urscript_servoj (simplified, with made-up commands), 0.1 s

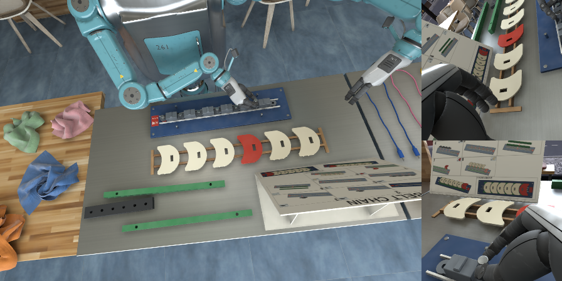R joints 64 -11 -96 100 5 -74 130, 334 268 56, -3 72 -69, 100 4 0, 2, tips 15 35 125, 16 59 126, 7 44 67. L joints 61 86 -44 67 120 -87 -74, 416 572 154, 0 0 -100, -58 81 0, 56, tips 15 -11 124, 21 -82 126, 4 -83 125. Torso joints 279. Base. Camera 751 121 736, -38 -5 -93, 11 99 -10
right: servoj([1.1230, -0.1918, -1.6692, 1.7507, 0.0905, -1.2867, 2.2606])
right: rq_move(250)
right: set_thumb([0.015, 0.035, 0.125])
right: set_index([0.016, 0.059, 0.126])
right: set_middle([0.007, 0.044, 0.067])
left: servoj([1.0628, 1.5014, -0.7638, 1.1617, 2.0922, -1.5129, -1.2913])
left: rq_move(106)
left: set_thumb([0.015, -0.011, 0.124])
left: set_index([0.021, -0.082, 0.126])
left: set_middle([0.004, -0.083, 0.125])
set_torso([0.279])
set_base([0.000, 0.000, 0.0000])

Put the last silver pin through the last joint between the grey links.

right: servoj([1.1075, -0.1908, -1.6724, 1.7461, 0.0727, -1.2836, 2.2561])
right: rq_move(255)
right: set_thumb([0.016, 0.041, 0.123])
right: set_index([0.017, 0.053, 0.124])
right: set_middle([0.007, 0.044, 0.068])
left: servoj([1.0617, 1.5014, -0.7646, 1.1617, 2.0928, -1.5117, -1.2920])
left: rq_move(105)
